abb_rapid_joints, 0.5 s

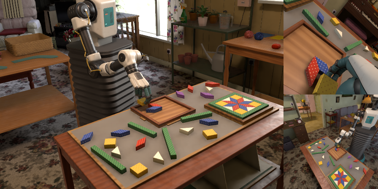R joints 20 5 101 -7 -83 18, 529 -288 72, 0 0 -100, 95 -33 0, 40, tips 15 19 124, 24 74 126, 6 74 125, -10 43 56, -22 42 51. Torso joints 321. Base. Camera 1291 -1285 656, -56 72 -41, 80 59 -5
MoveAbsJ [19.7,4.5,101.1,-7.4,-82.5,17.6], vmax, fine, tool0;
g_MoveTo 39.9;
Set_thumb [15.0,19.3,124.3];
Set_index [23.6,74.2,125.5];
Set_middle [5.8,74.2,125.1];
Set_ring [-9.8,43.2,55.7];
Set_little [-22.0,41.8,51.1];
Set_torso [321.2];
Set_base [0.0,0.0,0.0];

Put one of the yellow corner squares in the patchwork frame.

MoveAbsJ [19.3,4.5,100.6,-6.9,-81.4,17.2], vmax, fine, tool0;
g_MoveTo 25.4;
Set_thumb [15.4,31.0,122.4];
Set_index [23.6,67.7,124.6];
Set_middle [5.6,67.7,123.4];
Set_ring [-9.9,42.6,55.8];
Set_little [-21.7,41.8,51.0];
Set_base [-0.1,0.1,0.0];
